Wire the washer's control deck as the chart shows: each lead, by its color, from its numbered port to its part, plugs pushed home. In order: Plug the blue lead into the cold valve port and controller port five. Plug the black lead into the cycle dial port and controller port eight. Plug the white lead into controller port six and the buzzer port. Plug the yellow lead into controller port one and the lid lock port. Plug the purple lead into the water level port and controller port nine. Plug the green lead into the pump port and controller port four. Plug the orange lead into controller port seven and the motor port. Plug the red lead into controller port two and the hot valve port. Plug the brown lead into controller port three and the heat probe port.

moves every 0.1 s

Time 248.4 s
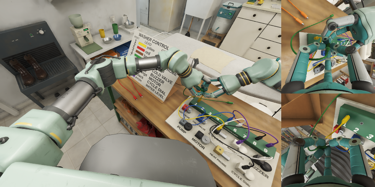C551 R577615338430570508525535410011t500484632i510505631m488506632e633573264 L573608338571570493569428492012t500515646i514491645m490494646e462570326

Lt500509500i508496501m490494500
Lt500510500m488493500
Lt500507501i504497502m491495501
hold
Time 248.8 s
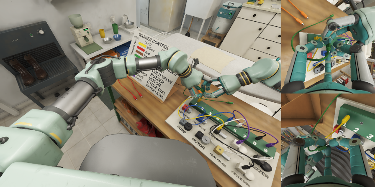C551 R577614338430570508525535410011t500484632i510505631m488506632e633573264 L573608338571570493569428492033t500525647i521487646m480488646e462570326

Rt500506496i500498500
hold
Li501500500
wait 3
L498497499
Ri498500499 L493493499
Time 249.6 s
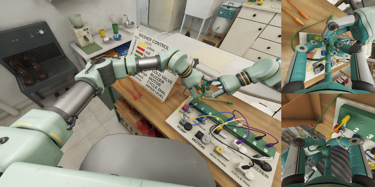C551 R577614338430570508525535410011t500484631i511504632m488506632e633573264 L573608338571570493569428492033t500525647i522487646m479488646e462570326

L486486500
L478478501
L471471502
L470470501
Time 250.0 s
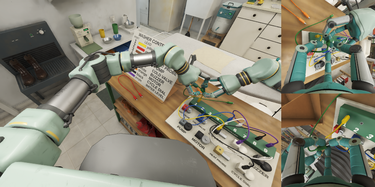C551 R577614338429570508525535410011t500484631i511505632m488506632e633573264 L568603339571570494569428492033t500525647i522487646m479488646e456566328

L474475501
L483483500
L491491500
R500499499
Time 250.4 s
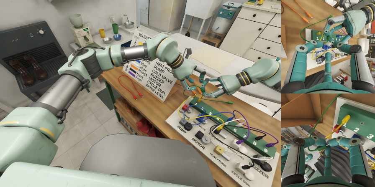C551 R577614338430570508525536410011t500484631i511505632m488506632e633573264 L561596339571570494569428492033t500525647i522487646m479488646e450563329

hold
hold
hold
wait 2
L505497498
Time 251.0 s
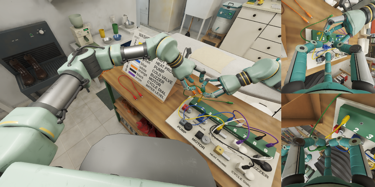C551 R577615338430570508525535410011t500484631i511505632m488506632e633573264 L561596340571570493569428492033t500525647i522487646m479488646e450562329

L513496498499501500500
L523497497498502499500
L530501497
L527509497
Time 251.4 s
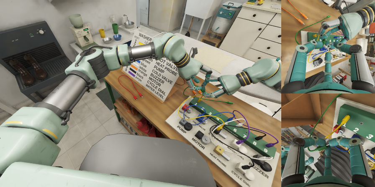C551 R577615338430570508525535410011t500484631i511505632m488506632e633573264 L569596339572569491569428492033t500525647i522487646m479488646e457562328

L519516497499501499500t500497500i497502500m502501500
L506522498t500495498i494503498m505503498
L497523499t500498500i498501500m502501500
L495521499t500495498i494503498m505504498
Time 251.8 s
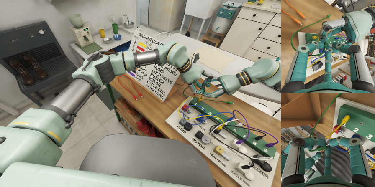C551 R577615338430570508525535410011t500484631i511505632m488506632e633573264 L572603339572569489568427492026t500521646i518489646m482489645e461567327

L499517499t500499501i499501501m500500501
L503512498t500497501i498502501m502501501
L506508497t500497501i498501501
Lt500495500i496502500m503502500
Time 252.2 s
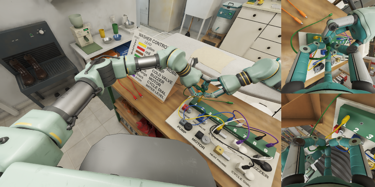C551 R577615338429570508525536410011t500484631i511505632m488506632e633573264 L573608339572569490568427492019t500517647i515491647m484491646e462570326

L502501498t500495500i496502500m504502500
Lt500495500i496502500m504502500
L499499499t500499500i496502500m503502500
Lt500501500i501500500m504502501
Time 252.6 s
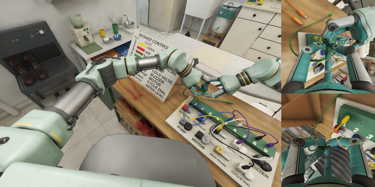C551 R577615338430571508525535410011t500484631i511505632m488506632e633573264 L573608339572569490568427492012t500514647i512492647m488493646e463570326

Li501500499m504502500
Lm504503500
Lt500497499i497502499m502502499
Lt500487494i485509492m514509491
Lt500478487i474515482m524515480
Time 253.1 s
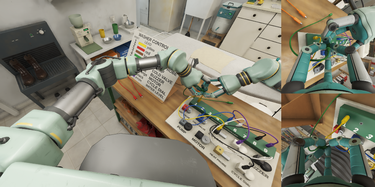C551 R577615338429570508525535410011t500484631i511505632m488506632e633573264 L573608338572569490568427492009t500514647i512493646m491494647e463570326

Lt500474483i470518476m530518474
Lm529517475
hold
Lm528517476
Rt500505497i497499498m505494496
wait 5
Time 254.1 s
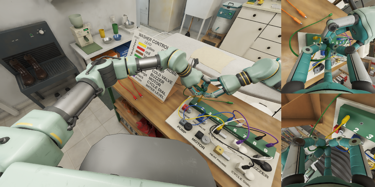C551 R577615338430570508525535410011t500484631i510505631m488506632e633573264 L574608338572569490568427492006t500512646i510493646m492495646e463570326

Rt500503499i499500500m503497498
Rt500501500i500500501m501500500
Rt500498500i501501500m499501500 Lt500476485i471519476
Rt500497499i503501499m498501499
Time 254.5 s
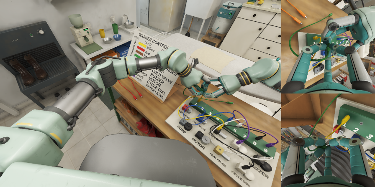C551 R577614338430570508525535410014t500483632i511506632m487507632e633573264 L574608339572569490568427492006t500513646i510493646m493495646e463570326

Rt500496499i504502499m497501499
Rt500492500i509505500m492504500
Ri509506501m492505501
Rt500497501
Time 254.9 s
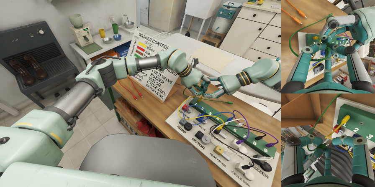C551 R577615338430570508525535410031t500475632i519511632m480511632e633573264 L574608339572569490568427492006t500513646i510493646m493495646e463570326

hold
Ri501501501
Li472520475m527517476
hold
hold
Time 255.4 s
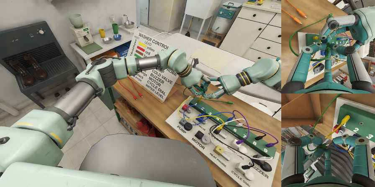C551 R577615338430570508525535410034t500475632i521512633m478512632e633573264 L574608339572569490568427492006t500513646i511494645m493495645e463570326

hold
R501498499
R504498498
R512497497
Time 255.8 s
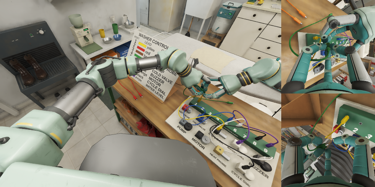C551 R578614338429570508525535410034t500475632i521512633m478512632e633573263 L574608339572569490568427492006t500513646i511494645m493495645e463570326

R523495496
R536493495499501499500
R547490494498502498500
R555490496494506493500
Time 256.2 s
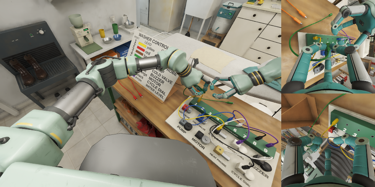C551 R591613337430571508524534409034t500475632i521512633m478512632e634570261 L574608339572569490568427492006t500513646i511494645m493495645e463570326

R559492499488512486500
R558498504482521477500 L498498499
R556505508477530469500 Lm526517478
R554511512477537464500
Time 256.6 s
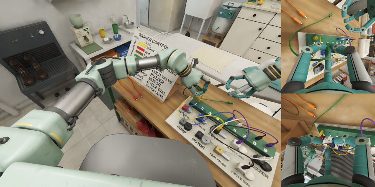C551 R611613338453588506506510401034t500475632i521512633m478512632e635563263 L573608339572569490568427492006t500513646i511494645m493495645e462570326

R552515513479540462500
R547519512485538464500
R538523510490532469500 L499498498
R526523507495523478500
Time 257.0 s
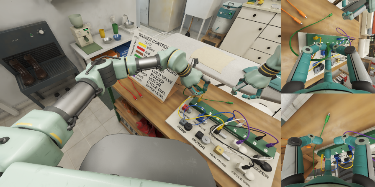C551 R628621342492600501465498406034t500475632i521512633m478512632e632560270 L573608339572569490568427492006t500513646i511494645m492495645e463570326

R513519504498513487500
R505513501
hold
R499502498500500499500 Li472521474
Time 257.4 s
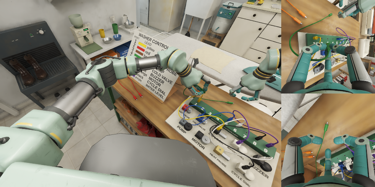C551 R631626343500600500458500409034t500475632i521512633m478512632e630562272 L573608338572569490568427492006t500513646i511494645m492495645e463570326

hold
hold
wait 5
R498497499
hold
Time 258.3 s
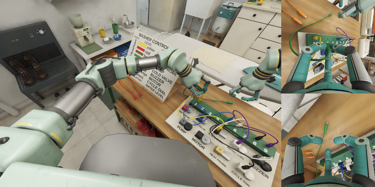C551 R631626343500600500458500409034t500475632i521512633m478512632e630562272 L573608338572569490568427492006t500513646i511494645m493495645e463570326

hold
R500501499500496500500
R503505499500490500500
R506511500500480500500
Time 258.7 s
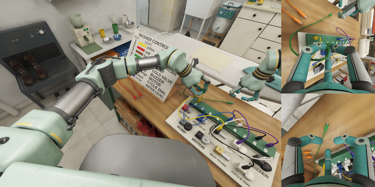C551 R632627343500600500464500407034t500475632i521512633m478512632e630562272 L573608338572569490568427492006t500513646i511494645m493495645e463570326

R509516501500471499500
R510520502500464500500
R512523502500461499500
R511524502500463500500t500503499i497498498m503498498
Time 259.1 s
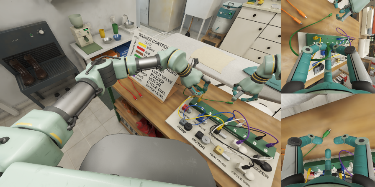C551 R636634344500600499504499400033t500475632i521512633m478512632e629564274 L573608338572569490568427492006t500513646i511494645m493495645e463570326

R509524501500467500500t500501500i499500500m502499500
R507524500500476500500t500502499i497499499m502499499
R504524499501484500500t500501501i499500501m501500501
R501522499t500501500i498499500m502499500
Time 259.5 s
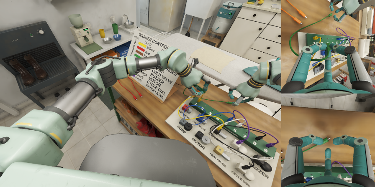C551 R638643344500600499531499405029t500478632i519511632m480511632e627567276 L573608338572569490568427492006t500513646i511494645m493495645e463570326

R500519499t500502501i498499501m502499501
R498513499t500504500i496497500m504498500 Lm525518479
R498508499500500499500t500504500i496497500m504498500
Rt500504500i496497500m504498500
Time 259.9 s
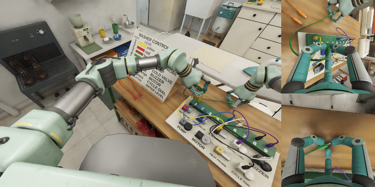C551 R638648345500600500532500405020t500482632i515508633m484509632e625571277 L573608338572569490568427492006t500513646i511494645m492496645e463570326

Rt500504500i496498500m504498500
Rt500504500i496498500m504498500
R499498498t500504500i495498500m504497500
Rt500500499i498499498m502499498
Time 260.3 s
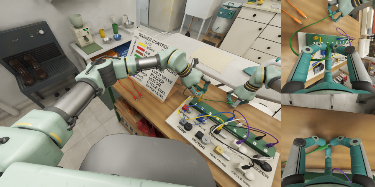C551 R638648345500600500532500405014t500485633i512507634m487508633e625571277 L573608338572569490568427492006t500513646i511494645m492496645e463570326

R499498498t500502498i495497496m504497496
R499492499t500504496i493496494m507496494
R498483499i495497496m506496496 Li472522474m525517479
R494469499500500501500i497498499m505496498 L495498498501500501500
